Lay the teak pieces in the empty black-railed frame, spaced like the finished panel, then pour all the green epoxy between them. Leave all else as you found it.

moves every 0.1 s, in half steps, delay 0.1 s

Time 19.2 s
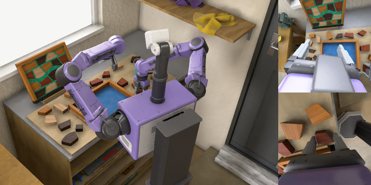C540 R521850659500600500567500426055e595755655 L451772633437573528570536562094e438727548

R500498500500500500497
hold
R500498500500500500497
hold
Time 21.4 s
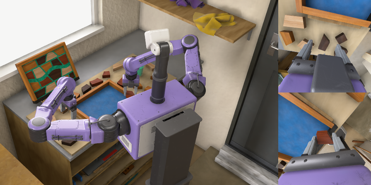C540 R502835639500600500598500519050e579753655 L420838591499600501569501427076e410776507

R442506436500402500500e430530498 L486516481500518500497
R450514446500418500500e439530497
R461522458500438500500 L500500500500502500497
R476520473499462502500
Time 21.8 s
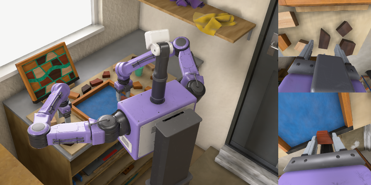C540 R493836630500600500575500566050e568758655 L417841588500600500560500420070e410777504

L501500503500500500497
hold
L500498500500500500497
R500500500
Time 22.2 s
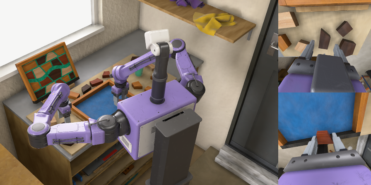C540 R491838627500600500567500574050e566759655 L417841588500600500560500420064e410777505

L500500500500500500497
L500500500
L500500500500500500497
hold
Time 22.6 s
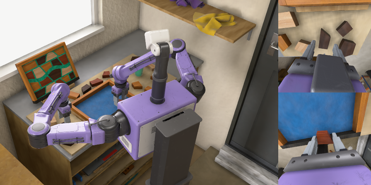C540 R490838627500600500567500574050e566759655 L417841588500600500560500420058e410777505

L500500500500500500497
L500500500
R500500500500496500500 L500500500500500500497
R493506502500486500500 L499504497500498500500
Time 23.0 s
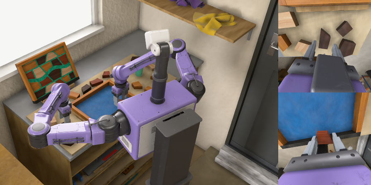C540 R490838627500600500567500574050e566759655 L417841588500600500560500420052e410777505

R487512501500474500500 L498510495500498500497
R487526501500474500500 L496522494
R489536500500482500500 L497532497
R496544500500490500500 L498536499
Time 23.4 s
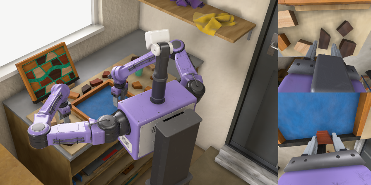C540 R489841627500600500558500582050e564762655 L417843587501600500560500420049e410778504

R498542499 L500536500
R500534500 L500528500
R500522500e497520503 L500520500
hold
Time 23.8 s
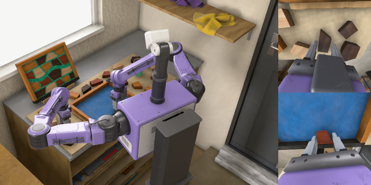C540 R488847627500600500555500583050e563765655 L416848587501600500560499420049e410779505

R500506500500500500503 L500506500500500500497
R502502501
L501500498500500500497
L501498498500500500497
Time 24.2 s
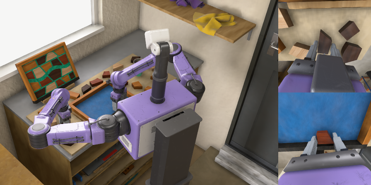C540 R488848627500600500555500583053e563767656 L416850587501600500560499420045e410779505

L501498498500500500497
L500500500500500500497
L502500501500500500497
L502500501500500500497
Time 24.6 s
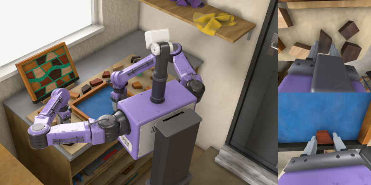C540 R488848627500600500555500583053e563766656 L416849587501600500560499420039e410779505

hold
L500500500500500500497
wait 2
R500498500 L500498500
R500492500 L500486500
R500482500 L500470500
R500470500 L500448500
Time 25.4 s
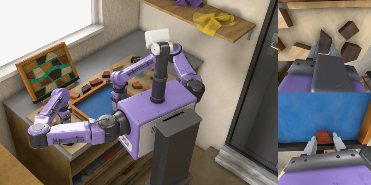C540 R488848627500600500555500583053e563766656 L416849587501600500560499420038e410778505

R502462501500504500500 L504432501
R504456506500516500500 L520430508500498500500
R507454516500532500505 L543438515500494500500
R514466529500556500500 L581460528500490500500e495490541
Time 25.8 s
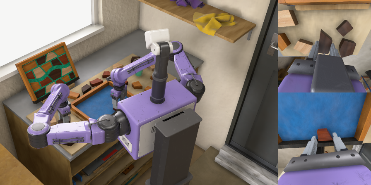C540 R489842628500600500559500581053e565761655 L418839587501600500561500421038e410775505

R519480544500578500500 L614478539500486500500e493492562
R524492553500596500500 L639492546500482500500e493494583
R525498557500604500500 L648498550500480500500e496486597
R526500560500608500500 L650502551500480500500e502484613
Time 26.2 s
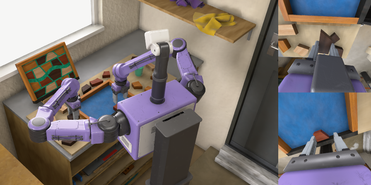C540 R492838634500600500587500550058e570756655 L435835593500600500567500426038e409774516

R526500560500610500500 L646506549500482500500e507488617
R526498560500612500500e527476498 L624514541500484500500e514492607
R526500560498612499500e525476497 L595522531501488498500
R526500560498612499500e522478494 L557522518
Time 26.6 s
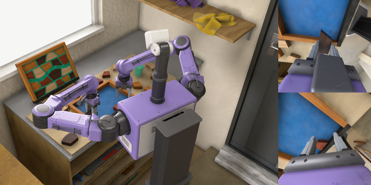C540 R496838644499600500600501491058e574753655 L457836601499600500574500433038e411772533

R526500560501612498500e520476493
R527498558501612498500e518476492
R527498558501612498500e514476493
R526500560500612500500e512476492
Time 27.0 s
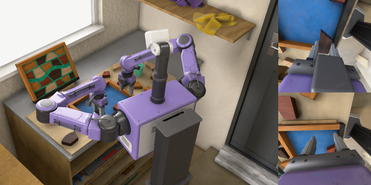C540 R500838653500600500576500435058e577749654 L462838602500600500575500434038e412772536

R526500560500610500500e510476491
R526500560500610500500e508478490
R526500560500610500500e504478489
R526500560500612500500e502480490
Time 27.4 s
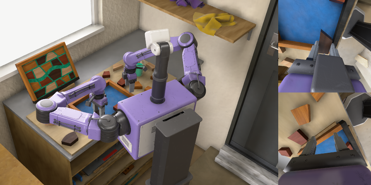C540 R504838663500600500524500403058e579745652 L462838602500600500575500434038e412773536

R526500560501612498500e500480489
R526500560501612498500e496482490
R526498560500610500500e494482489
R527498558500608500500e493484491
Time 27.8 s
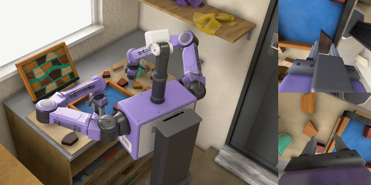C540 R508838672500600500463500407058e578742650 L462838602500600500575500434038e412773536

R525500555500602500500e490486492
R521508545500586500500e487492495
R516518535500566500500e486500499
R509518521500540500500e489504500
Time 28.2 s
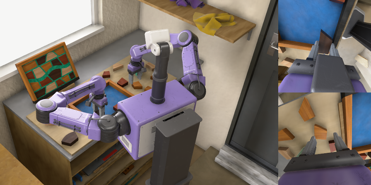C540 R512839681500600500420500440058e577741649 L462838602500600500575500434038e412773536

Re493504502
hold
hold
hold
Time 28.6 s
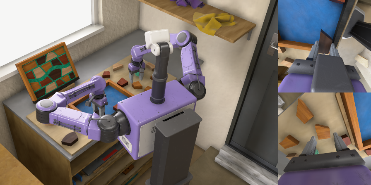C540 R513841683500600500413500451058e576741650 L462838602500600500575500434038e412773536

R506504496500506500500 L499506497
R509510493500510500500 L495514496
R511522494500510500500 L495526496
R507530494 L497536497
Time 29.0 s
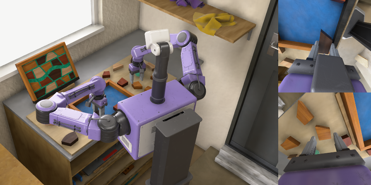C540 R514842682500600500411500454058e576741649 L462840602500600500575500434038e411773536

R503538497 L499542497
R502538501500502500500 L500542500
R502530501 L500534500
R500520500 L500524500
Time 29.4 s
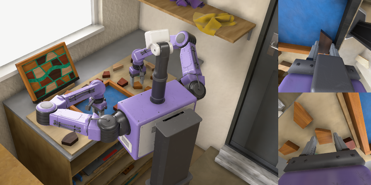C540 R515848682500600500411500455058e574743650 L462847602500600500575500434038e411776536

hold
R498504499500500500497 L501506498500500500503
R500500500
R500500500500500500497
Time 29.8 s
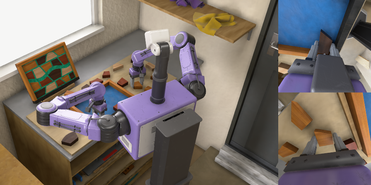C540 R515849682500600500411500455055e574744651 L462848602500600500575500434041e411777536

hold
R500500500500500500497
hold
R500500500500500500497
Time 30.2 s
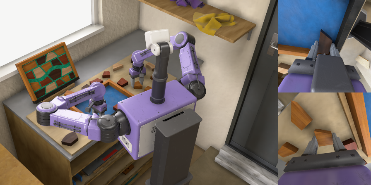C540 R515849682500600500411500455049e574744651 L462848602500600500575500434041e411777536

hold
R500498500500500500497 L500498500498500499500
R500486500 L500492500490500487500
R500470500e512488496 L499486502479500477500e502506505
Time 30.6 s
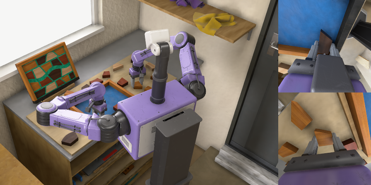C540 R515849682500600500411500455048e574744651 L462848602502600499575498434041e412777536

R500448500e521478491 L499484502471500465500
R500432500e525472486 L499486502468500461500
R499430497500496500500e521470485 L500490504472500467500
R496438494500494500500e517474485 L504492506480500475500
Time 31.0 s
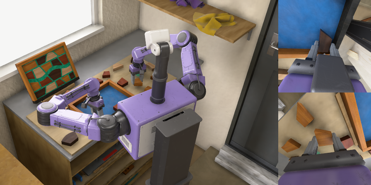C540 R514840682500600500411500455048e577740649 L461846602520596483573473437041e412778538

R493458491500488500500e508482490
R490478487500482500500e501494496 L504498501494500493500
R486492481500476500500e497500501 L506500496
R483498478501470498500e495504502 L510500491
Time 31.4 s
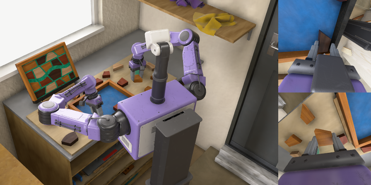C540 R513835680500600500415500448048e578738648 L462845602526594477571465438041e413779540

R479500472500464500500 L513500488
R474500468500456500500 L513500488
R464500456500438500500
R452500442500420500500 L504498495
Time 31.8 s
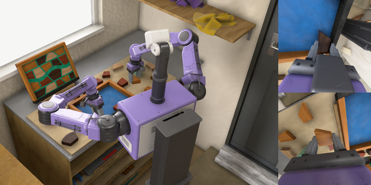C540 R509835675500600500429500429048e577738648 L464845601526594477571466438041e412779540

R442500430500402500500e476516506 L500492500
R438500424500394500500e473522509 L497486501502500501500
R436500418500388500500e468524509 L495476502508500507500
R436500418500388500500e465526508 L491468505514502514500
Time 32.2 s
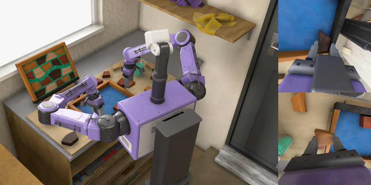C540 R499835664500600500478500403048e573741649 L464844601525594478571467438041e412778539

R436500418499388502500 L474466511520514519500
R434498418499388502500 L449470521525532519508
R434498418499388502500 L413480534529558518500
R434500418500386500500e449532499 L381490545530580516500
